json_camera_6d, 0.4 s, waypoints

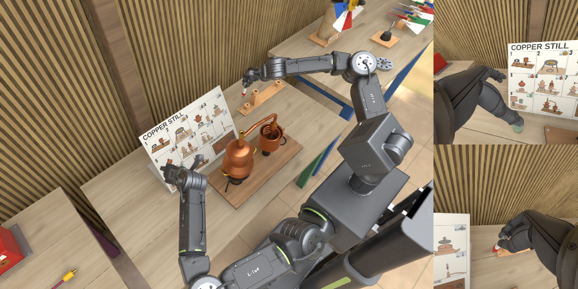R 123 -256 1169, -37 55 75, -13 -83 55, 3, tips 13 31 104, 19 45 104, 6 49 106, -9 36 47, -18 35 43. L -133 91 983, 16 7 98, 96 23 -17, 81, tips 12 10 103, 20 -88 105, 5 -89 105, -8 -34 56, -18 -33 50. Base. Camera 1099, 0 -57 -82
{"right": {"position": [0.123, -0.256, 1.169], "rotation": [-0.921, -0.106, -0.375, -0.128, -0.827, 0.547], "gripper": 0.003, "thumb": [0.013, 0.031, 0.104], "index": [0.019, 0.045, 0.104], "middle": [0.006, 0.049, 0.106], "ring": [-0.009, 0.036, 0.047], "little": [-0.018, 0.035, 0.043]}, "left": {"position": [-0.133, 0.091, 0.983], "rotation": [0.242, -0.970, 0.034, 0.957, 0.233, -0.170], "gripper": 0.081, "thumb": [0.012, 0.010, 0.103], "index": [0.020, -0.088, 0.105], "middle": [0.005, -0.089, 0.105], "ring": [-0.008, -0.034, 0.056], "little": [-0.018, -0.033, 0.050]}, "base": [0.000, 0.000, 0.000]}

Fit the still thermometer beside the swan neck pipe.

{"right": {"position": [0.100, -0.247, 1.058], "rotation": [-0.923, -0.045, -0.383, -0.178, -0.831, 0.527], "gripper": 0.000, "thumb": [0.012, 0.040, 0.101], "index": [0.019, 0.042, 0.104], "middle": [0.005, 0.041, 0.102], "ring": [-0.009, 0.035, 0.047], "little": [-0.018, 0.035, 0.043]}, "left": {"position": [-0.133, 0.090, 0.983], "rotation": [0.243, -0.969, 0.035, 0.957, 0.234, -0.170], "gripper": 0.080, "thumb": [0.012, 0.011, 0.103], "index": [0.020, -0.089, 0.105], "middle": [0.005, -0.090, 0.105], "ring": [-0.008, -0.034, 0.055], "little": [-0.018, -0.032, 0.050]}, "base": [0.000, 0.000, 0.000]}
